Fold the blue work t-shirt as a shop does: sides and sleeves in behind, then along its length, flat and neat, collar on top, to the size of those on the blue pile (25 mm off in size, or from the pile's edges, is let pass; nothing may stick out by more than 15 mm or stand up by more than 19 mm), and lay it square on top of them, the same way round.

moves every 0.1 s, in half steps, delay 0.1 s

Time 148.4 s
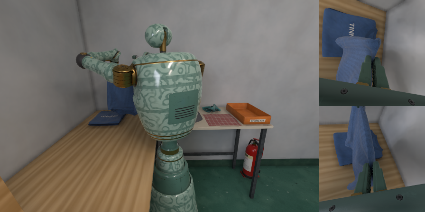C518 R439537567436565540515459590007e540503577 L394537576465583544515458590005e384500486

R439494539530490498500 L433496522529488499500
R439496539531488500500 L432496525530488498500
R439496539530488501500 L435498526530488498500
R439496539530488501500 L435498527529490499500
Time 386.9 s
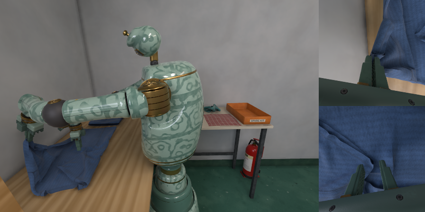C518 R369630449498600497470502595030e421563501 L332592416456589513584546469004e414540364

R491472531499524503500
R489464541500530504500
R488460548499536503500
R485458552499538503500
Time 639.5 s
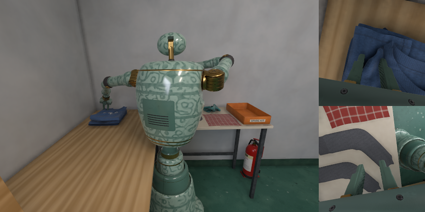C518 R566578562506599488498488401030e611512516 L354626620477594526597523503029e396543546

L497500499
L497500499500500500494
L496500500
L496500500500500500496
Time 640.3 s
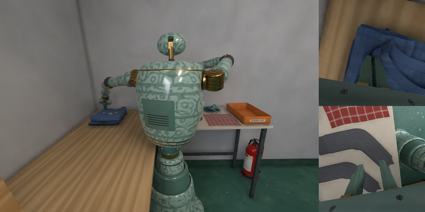C518 R566578562506599488498488401030e611512516 L353626620477594526597523503004e397544547

L496498497
L495498498
hold
L497500499
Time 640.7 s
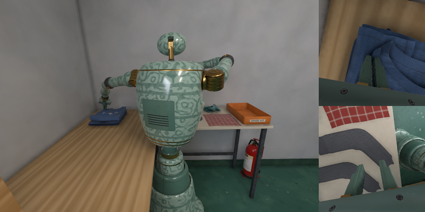C518 R566578562506599488498488401030e611512516 L352626620477594526597523503004e397544548

hold
hold
L500500500
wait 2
L498492501501500502500
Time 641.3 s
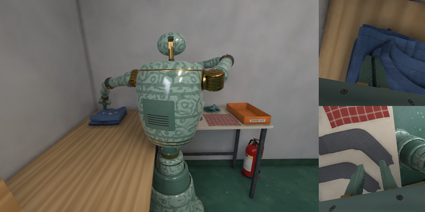C518 R566578562506599488498488401030e611512516 L351626620477594526597523503004e397545548

L497486504504500503500
L495484507508500503500
L494486510509498505500
L493492512509498505500
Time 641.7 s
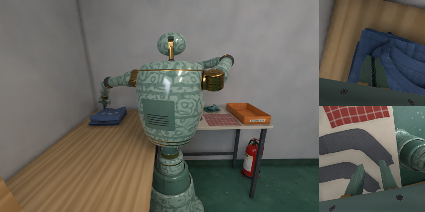C518 R566578562506599488498488401030e611512516 L351624621475592529597524505004e396543547

L490494516509498505500
L492498515509500505500
L495498512508500503500
hold
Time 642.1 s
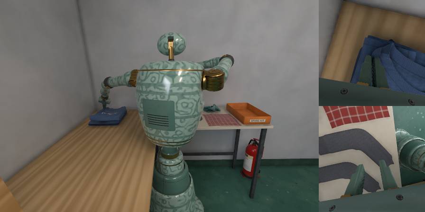C518 R566578562506599488498488401030e611512516 L349623624472590534596527507004e396544547

L499498503
hold
hold
hold
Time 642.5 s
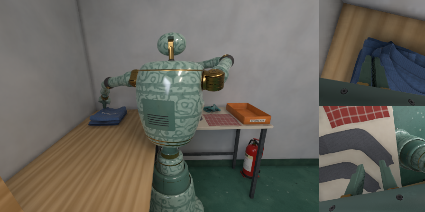C518 R566578562506599488498488401030e611512516 L349623625472589535596527507004e397544547

hold
L498504501501498502500
L496508502504498504500
L496510502505498506500
L496508500504498507509
L496504500503498505500
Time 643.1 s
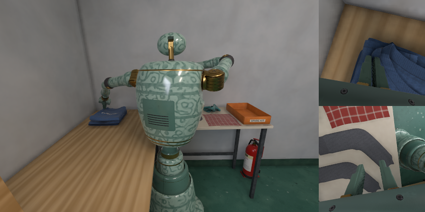C518 R566578562506599488498488401030e611512516 L348625625469588537595529509004e397545547

L491502500504498503503
L484498499506498504500
L480496501510498506500
L479494499509498505500
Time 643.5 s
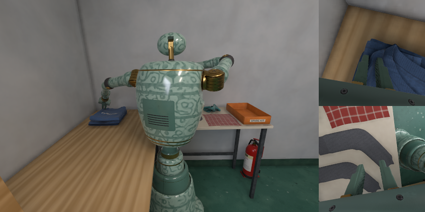C518 R566578562506599488498488401030e611512516 L347625626466586539594532511015e397545547

L484492499504498503503
L492480497
L504468494500500500503
L506464490501496497500
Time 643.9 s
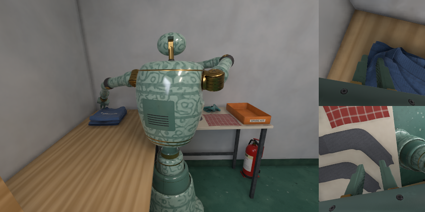C518 R566578562506599488498488401030e611512516 L343623626464584541593534514018e396544546

L509468491502492495508
L513464491501486493500
L521452488501480488511
L526438480501474484500
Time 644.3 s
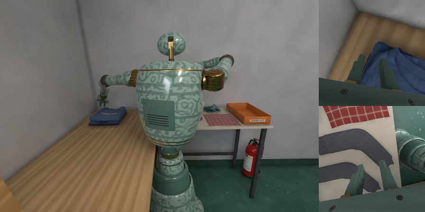C518 R566578562506599488498488401030e611512516 L345616624464584540593531519029e392538541

L530430474503468483511
L531428473505466482500
L533432472505466484510
L535438472504466485500e486482462
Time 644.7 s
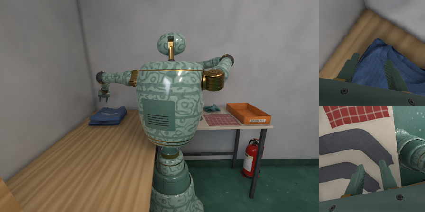C518 R566578562506599488498488401030e611512516 L351602620466588534590520539051e388531533

L538442468505464487511e488486461
L539444465507464488500
L536446464507464488510
L535448463506464486500
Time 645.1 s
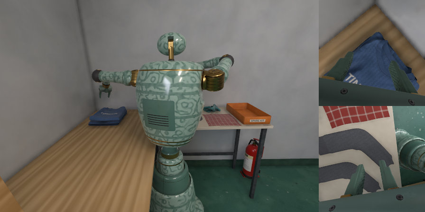C518 R566578562506599488498488401030e611512516 L358589613466589529578510561072e385527525

L532450462505464487509
L528452462504464489500
L523454462501462493509
L520454463500462496500e499490489
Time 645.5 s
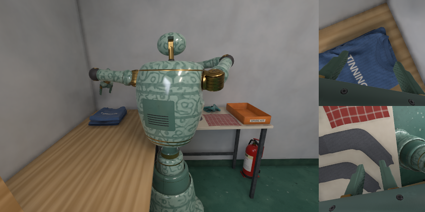C518 R566578562506599488498488401030e611512516 L364579605466591524560501580091e383523518

L517456463499462498506e499494489
L514464466499468498500e500492496
L513470471498472496500
L507480479498480496500
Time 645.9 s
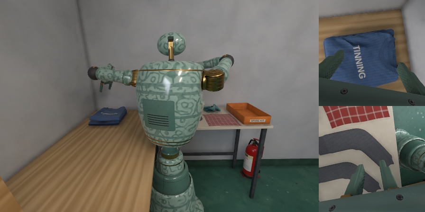C518 R566578562506599488498488401030e611512516 L368570598463591515538500593106e383521516

L504486485499486498500
L503494492
hold
hold
